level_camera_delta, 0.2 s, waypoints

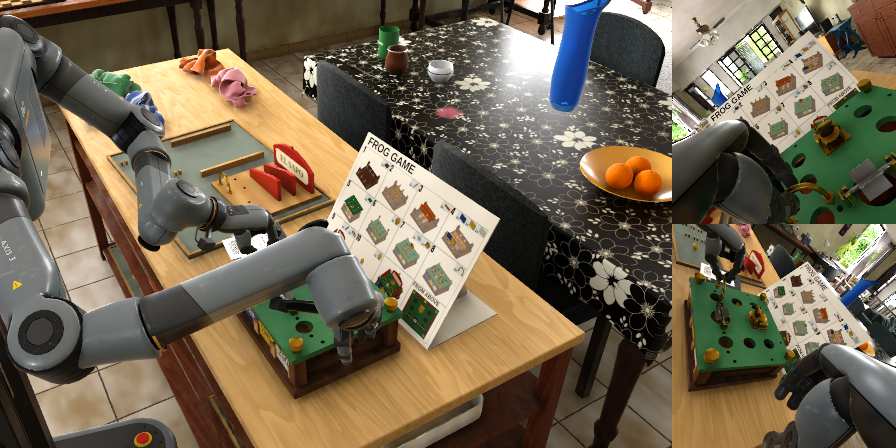R 18 741 727, 0 100 0, 27 0 96, 33, tips 16 22 123, 26 71 124, 6 71 124, -13 40 67. L -143 806 1035, 22 97 13, -83 26 -49, 3, tips 17 -36 123, 24 -55 125, 6 -55 125, -13 -41 60. Base. Camera 983, 0 58 82, 100 1 0

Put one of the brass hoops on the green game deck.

R500500499t500500500i500501500m500500500r500500500 L500503500499500502497t501494499i500503499m500502499r500500500 B500500500
